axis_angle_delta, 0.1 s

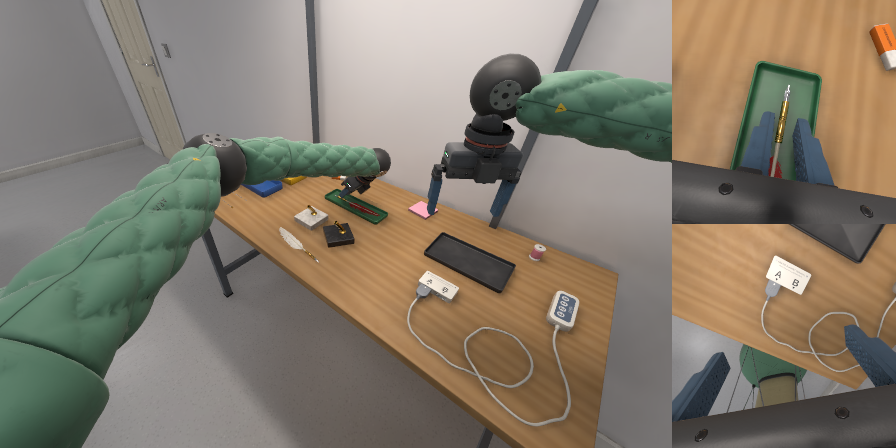R 604 -217 282, 0 0 -100, 0 -100 0, 110. L 1045 17 39, 40 47 -79, 77 -64 0, 20. Camera 152 0 584, 79 5 -61, 5 -100 0

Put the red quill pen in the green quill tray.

right position: 0.0 0.0 0.0; rotation: -0.60 -0.79 -0.05 0.1
left position: 0.0 0.0 3.9
